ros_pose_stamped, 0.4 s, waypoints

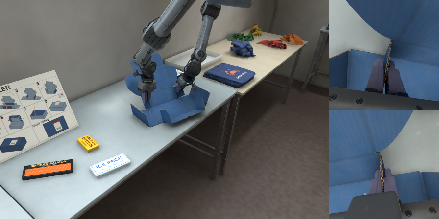R 283 -202 60, 46 -24 -86, -45 -89 0, 6. L 391 20 64, 6 -3 -100, -45 -89 0, 11. Base. Camera -240 1241 818, 34 -79 -51, -91 -42 5
right_pose: {position: {x: 0.2826, y: -0.2020, z: 0.0602}, orientation: {x: 0.937, y: -0.225, z: 0.260, w: 0.064}}
right_gripper: {position: 0.0064}
left_pose: {position: {x: 0.3906, y: 0.0198, z: 0.0642}, orientation: {x: 0.973, y: -0.230, z: 0.031, w: 0.009}}
left_gripper: {position: 0.0108}
base: {forward: 0.0000, left: 0.0000, turn_left: 0.000}

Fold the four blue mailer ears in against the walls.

right_pose: {position: {x: 0.2816, y: -0.2005, z: 0.0596}, orientation: {x: 0.937, y: -0.223, z: 0.262, w: 0.065}}
right_gripper: {position: 0.0304}
left_pose: {position: {x: 0.3899, y: 0.0210, z: 0.0640}, orientation: {x: 0.973, y: -0.230, z: 0.030, w: 0.005}}
left_gripper: {position: 0.0000}
base: {forward: -0.0001, left: 0.0001, turn_left: 0.000}
